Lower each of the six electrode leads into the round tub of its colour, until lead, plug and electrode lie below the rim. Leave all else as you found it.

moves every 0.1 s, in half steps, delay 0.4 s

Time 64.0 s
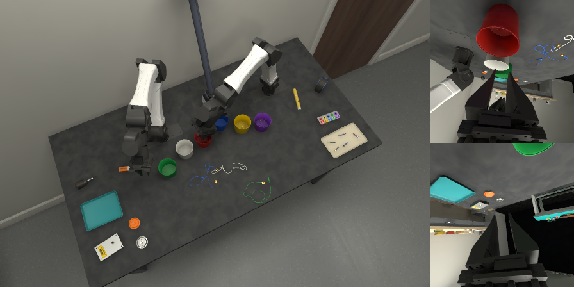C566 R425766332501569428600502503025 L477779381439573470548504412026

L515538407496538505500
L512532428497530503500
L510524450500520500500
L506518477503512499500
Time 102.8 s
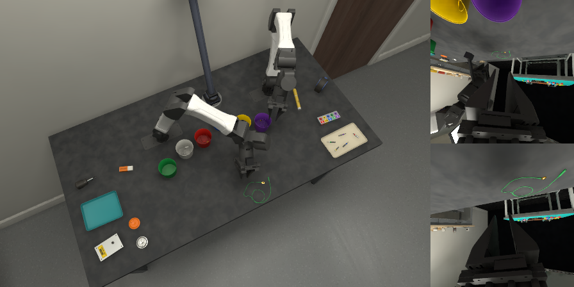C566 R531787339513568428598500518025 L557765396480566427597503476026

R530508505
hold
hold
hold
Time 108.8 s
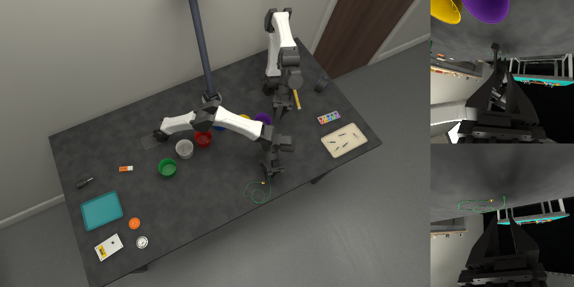C566 R558798341517570431598495519025 L561765397482566427597503478026

R502514501503500499475
hold
hold
hold
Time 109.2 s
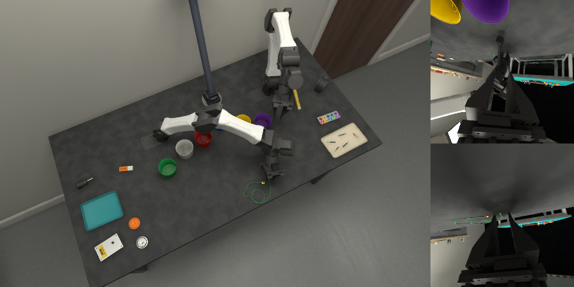C566 R560805341518571432598492518025 L561765397482566427597503478026

hold
hold
R489496500497496508500
R487476500495490509500
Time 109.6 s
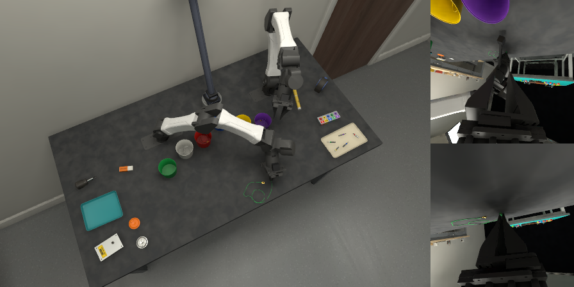C566 R561805341520571432598489518003 L561765397482566427597503478026

R488440498491482507500
R491406497489478502500
R491382497488472498500
R489374496489470496500
R489372496489468496500
R491372497488468493500
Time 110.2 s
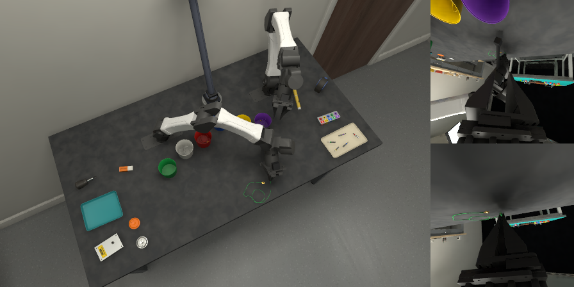C566 R559800341521570431597494524003 L561765397482566427597503478026

R491368495488466493500
R491366495489466494500
R488368491488468491500
R486370493486468491500
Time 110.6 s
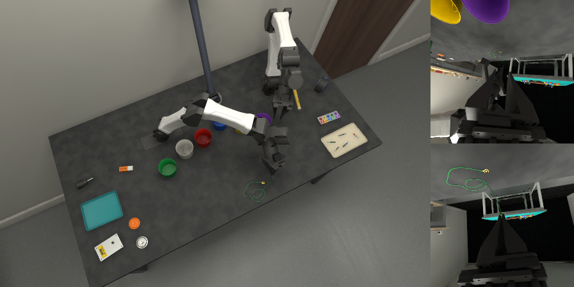C566 R557778340535564432591495542003 L561765397482566427597503478026

R484372492483470487500
R485374494482476485500
R483372494480484480500
R486370493477488476500
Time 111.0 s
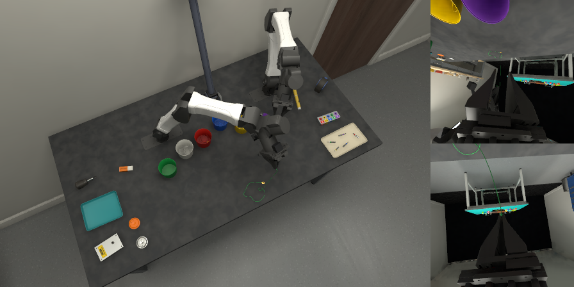C566 R556753339552557436580495560003 L561765397482566427597503478026

R487368495474490471500
R489366496473492469500
R489366496474492467500
R491368497474492467500
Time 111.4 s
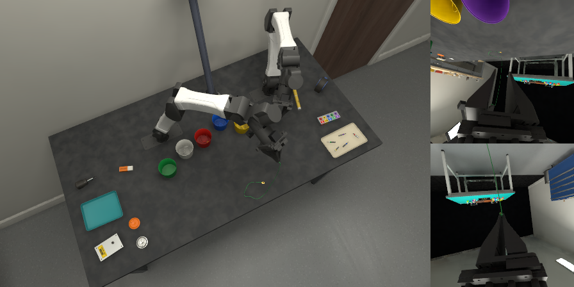C566 R553729337567543440568495573003 L561765397482566427597503478026

R492368499474492467500
R491372501474494467500
R475374506476494468500
R457380508477494470500
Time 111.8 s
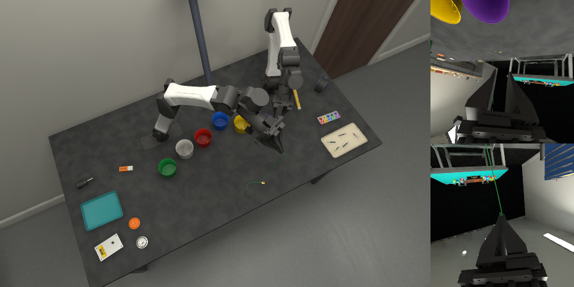C566 R551705336576520438563496577003 L561765397482566427597503478026

R443388509480494473500
R439400509482496474500
R437414509483496477500
R433426509484496479500
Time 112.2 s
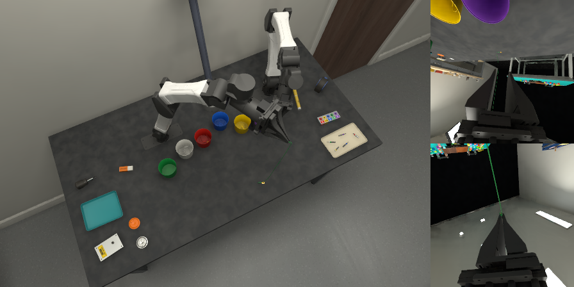C566 R549681336580493441559496581003 L561765397482566427597503478026

R426440509487496483500
R417454510490498486500
R404468512491500490500
R392480516493502491500
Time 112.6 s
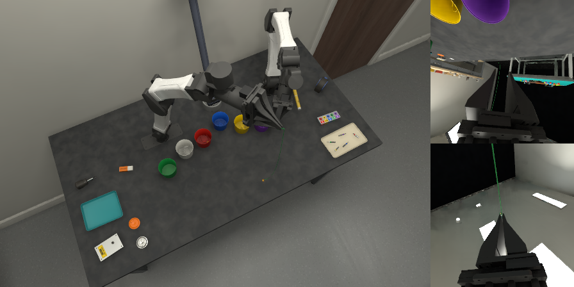C566 R538662338579473445556497583003 L561765397482566427597503478026

R382488518494506493500
R375494522495510492500
R372498523493514491500
R372502523493516489500
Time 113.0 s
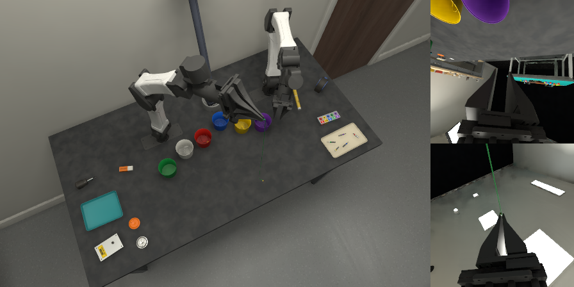C566 R522653340577462449555498584003 L561765397482566427597503478026

R372502523492520488500
R377500523490526488500
R379500522486530486500
R382498520485534488500
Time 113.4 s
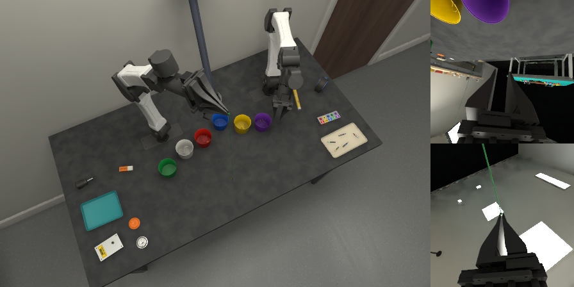C566 R500652344572457446559498580003 L561765397482566427597503478026

R389498519483536487500
R398498516483536487500
R414504509484538490500
R424502508486536491500
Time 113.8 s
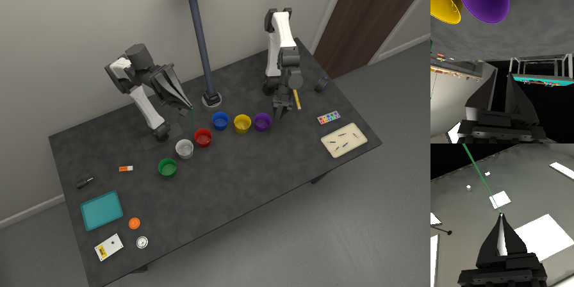C566 R477653348560448439571498570003 L561765397482566427597503478026

R433500507488534493500
R436500506487534495500
R440500506489536496500
R447502504491534497500
